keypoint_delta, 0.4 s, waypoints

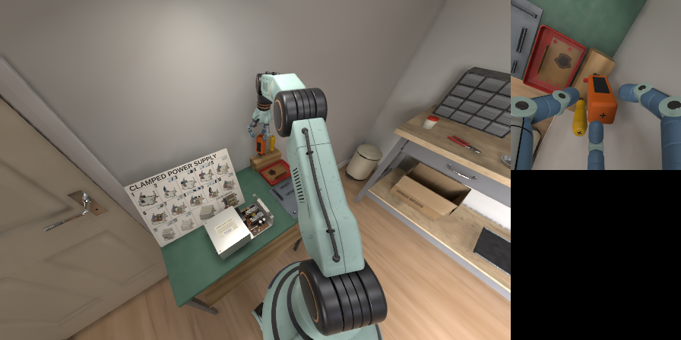R 27 507 718, -6 100 5, -54 -8 84, 48, tips 0 -29 146, 32 19 147, -25 15 147. Base. Camera 769, 0 73 68, 100 0 0

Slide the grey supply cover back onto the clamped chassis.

R452529400471495490518503488t500508500i500500500m507495500 B500500500
